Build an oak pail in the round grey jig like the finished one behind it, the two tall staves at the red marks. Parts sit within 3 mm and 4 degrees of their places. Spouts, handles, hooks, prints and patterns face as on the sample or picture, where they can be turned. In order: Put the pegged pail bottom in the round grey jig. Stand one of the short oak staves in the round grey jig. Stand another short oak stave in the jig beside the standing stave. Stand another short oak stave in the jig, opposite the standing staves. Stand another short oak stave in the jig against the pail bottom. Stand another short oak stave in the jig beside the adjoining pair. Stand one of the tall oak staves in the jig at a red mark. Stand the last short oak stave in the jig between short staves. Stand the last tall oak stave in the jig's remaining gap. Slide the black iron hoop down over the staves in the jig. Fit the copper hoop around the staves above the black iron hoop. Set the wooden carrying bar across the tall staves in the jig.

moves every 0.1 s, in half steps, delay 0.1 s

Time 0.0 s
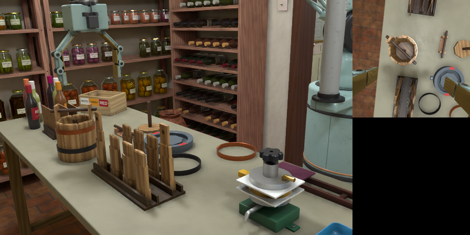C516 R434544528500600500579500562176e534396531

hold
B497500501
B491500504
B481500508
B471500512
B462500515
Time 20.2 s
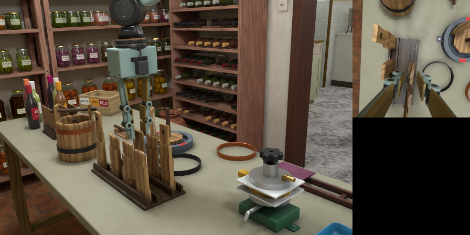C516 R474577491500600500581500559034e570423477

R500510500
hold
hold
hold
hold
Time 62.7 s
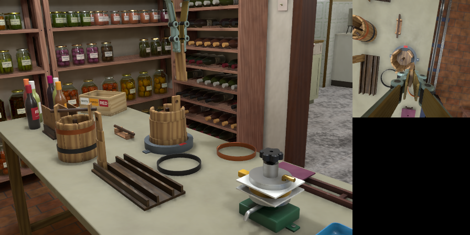C516 R508523560500600498579501562011e605395510

R500632502
R498630496
R498620496
R498602496
R500570496
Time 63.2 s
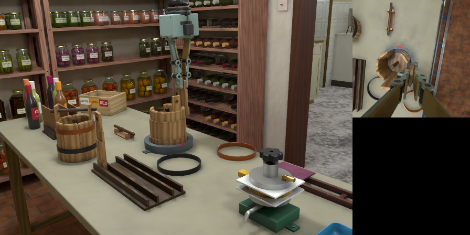C516 R509557562501600499579500562011e595407517

R500544496
R500518498
hold
hold
hold
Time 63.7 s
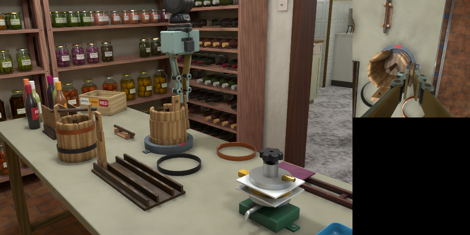C516 R509568562500600500579500562011e592412518

R495512493
R489524489
R485534489
R489532493500500502500
R494530495
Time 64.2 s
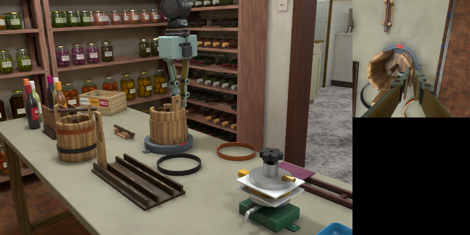C516 R506573560501600500579500562011e589415518

R498524498498500504500
R500516500
R500510500500500502523
hold
hold
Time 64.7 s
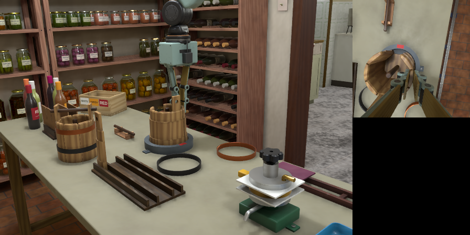C516 R506578560499600499579502562015e587417519

hold
hold
hold
R500498500
R500486500
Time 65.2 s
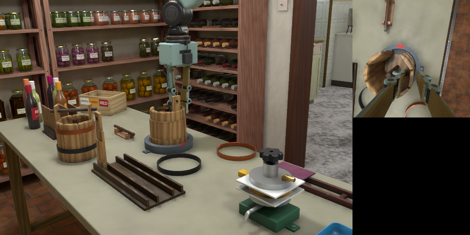C516 R506578560499600499579502562034e587417519

R500470500
R500442500
R498422498
R482414480
R459422460498502498500
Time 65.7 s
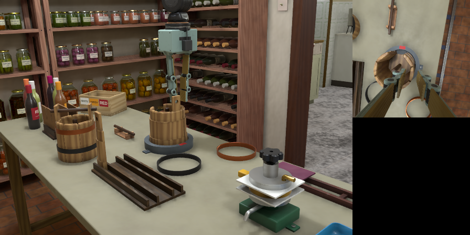C516 R505564559498600499579502562034e591411517

R434450436500504498500
R419476418500504498500
R410494407500504498500
R408500409500504498500
R406500409500504500500
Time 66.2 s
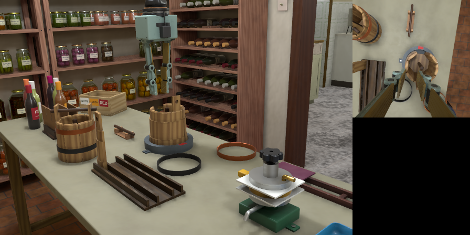C516 R486554540500600500581500559034e585412505

R406502407500504502500
R408500407498504502500
R408500407498504502500
R408500409500504504500
R410502409500504504500
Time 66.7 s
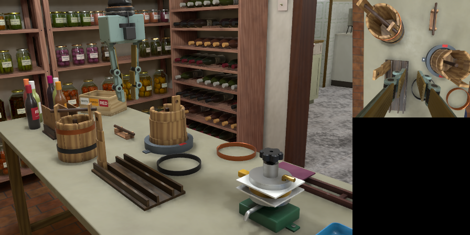C516 R462553516501600500583499556034e570427492

R419502418500504504500
R430504431
R452502451498502502500
R469502471
R485502489
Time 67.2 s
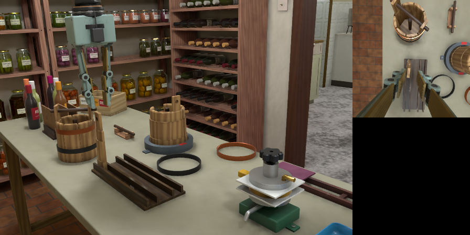C516 R445553498501600500585499553034e558444481

hold
hold
hold
R500516500500498502500
R500532502500496502500
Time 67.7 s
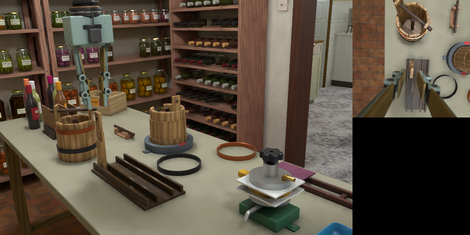C516 R443553497500600500584500554034e558446480

R500550502
R500558502
R500548500
R500528500500500500466
hold
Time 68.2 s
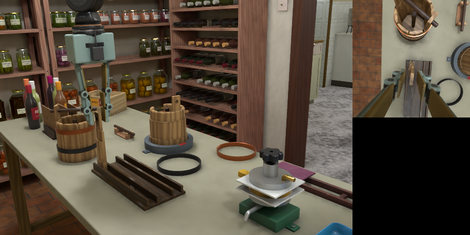C516 R443566498500600500584500555034e556450481

R500504500
hold
hold
hold
hold
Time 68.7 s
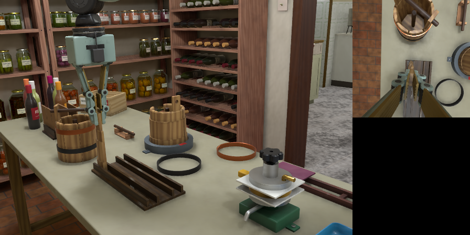C516 R444567498500600500584500555008e556450481

hold
R500496500
R498486500
R500470500
R500440500
R502414502
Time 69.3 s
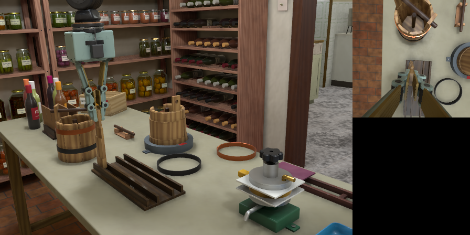C516 R443562498500600500584500555008e556449481

R507390509500506500500
R514386523500514500500
R530394549500532498500
R545414576498548498500
R556438593498558498500
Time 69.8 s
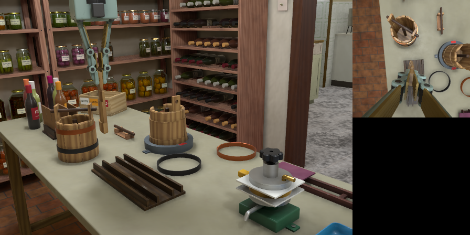C516 R448535505499600501592501540008e563436482

R561448604498564498500
R563458604500566498500
R563462606500566498500
R563460604502566498500
R563462606502566498500
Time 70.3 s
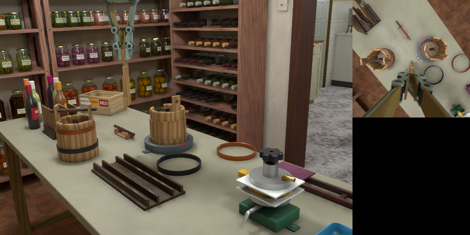C516 R464522533499600499598501481008e575421497

R565462606500566496500
R563464604500566498500
R557486596500560498500
R549514583502552498500
R529558555502534498500
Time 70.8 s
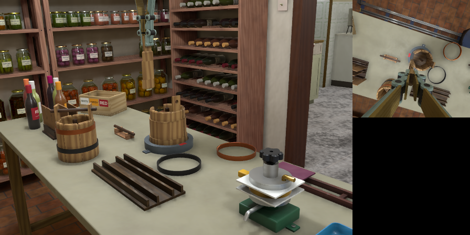C516 R481515560499600499570500429008e587413511

R514594523502516498500
R501620506
R500624498
R500616498
R500596496
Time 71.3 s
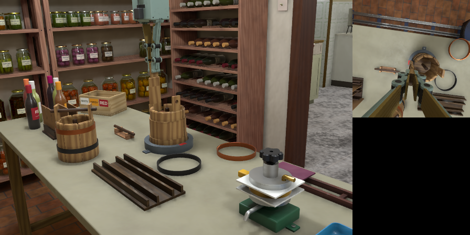C516 R484542565500600499561499421008e585419516

R498568498
R498540498
R500516498
R500506500
hold
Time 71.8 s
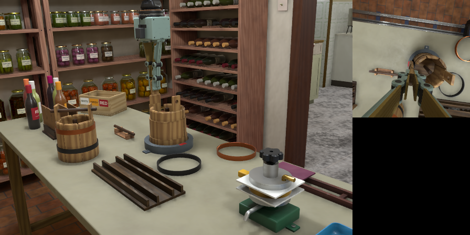C516 R483556565499600500562500421008e581424518

hold
R505508494
R507518491
R509526487
R509528489
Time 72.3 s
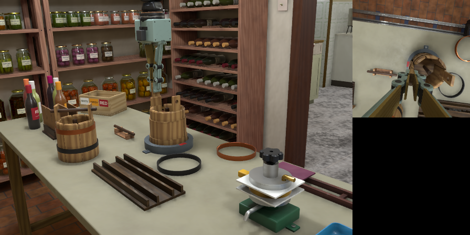C516 R484558564499600500562500421008e581424517

R507528491
R502524496
R502520498
R502514500498500498500
R500508500
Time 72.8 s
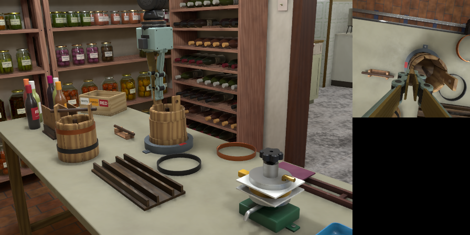C516 R486565562500600500562500421008e580425517

R500506500498500500526
R500504500500500500500
hold
hold
hold
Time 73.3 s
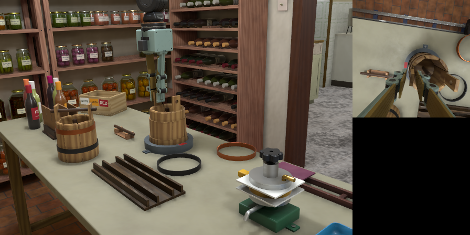C516 R485566562500600499562499421034e580426517

hold
R500498500
R502486500
R500468500500500500540
R500440498500500500540
R501420494500500500540
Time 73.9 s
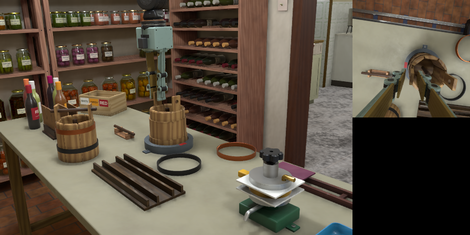C516 R486563562500600499562500421035e581425517

R509422473500496500540
R517442447500490500540
R526480414500486498540
R532512392500482498540
R535532381500480498540
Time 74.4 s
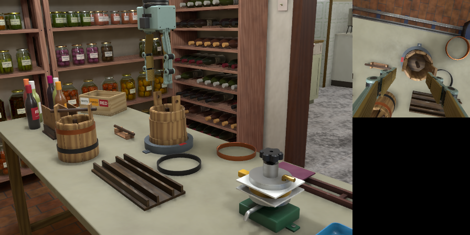C516 R489547551499600500567501425096e587412509

R537536381498480498540
R535544383498480498539
R533556386498480498500
R532570396498482498500
R526586410496486498500
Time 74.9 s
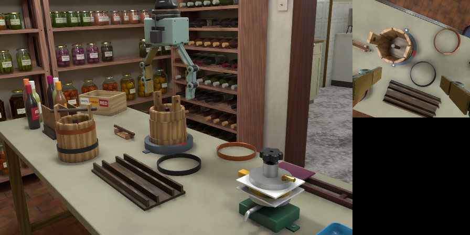C516 R498558520499600501579502439164e589403492

R520604432496490498500
R514616453496492500500
R508614475
R503600490498498500500
R500570498
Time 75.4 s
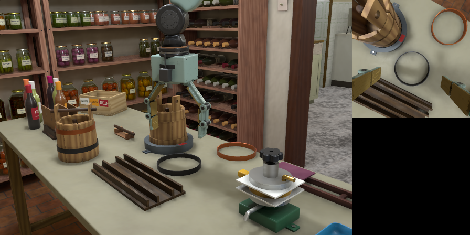C516 R503586503500600501585500447164e579412486

R500544500
R502516502
R500506502
hold
hold
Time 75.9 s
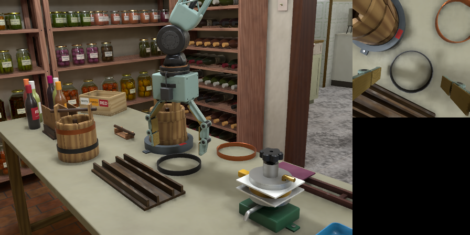C516 R503596503500600500585500447164e574419487

R500514500
R502528500
R500548500
R500554500
R500544500
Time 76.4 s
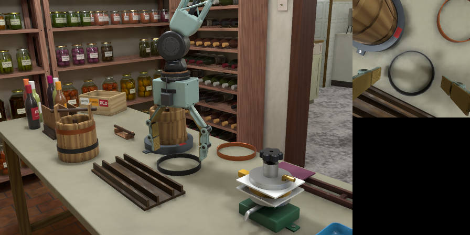C516 R504602503500600500585500447164e572423488

R502526500500500502467
R500508500
hold
R500502500
hold
